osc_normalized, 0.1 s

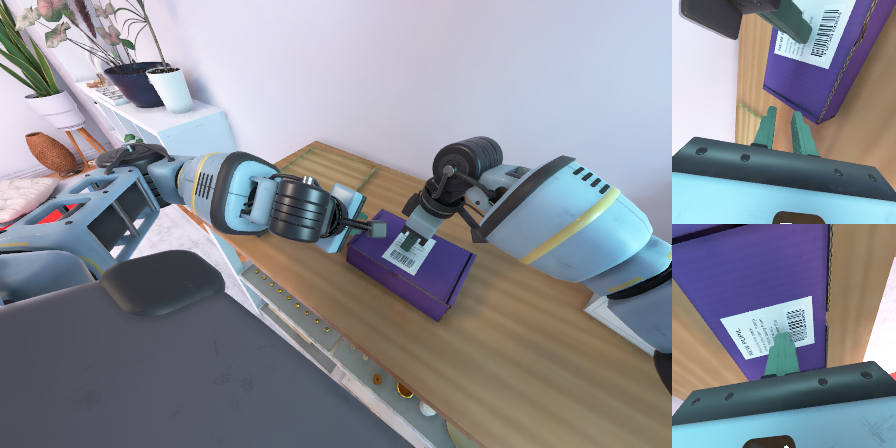R 533 90 94, -4 18 -98, -100 7 5, 0. L 498 195 130, 73 -6 -68, -68 4 -73, 22. Base. Head 34 46. Camera 194 46 473, 57 39 -72, 56 -83 0

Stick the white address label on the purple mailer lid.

[-0.014, 0.003, -0.033, 0.000, 0.000, 0.000, 0.99, 0.039, 0.119, 0.029, 0.008, 0.085, -0.001, 0.60, 0.000, 0.000, 0.000, 0.000, 0.000]
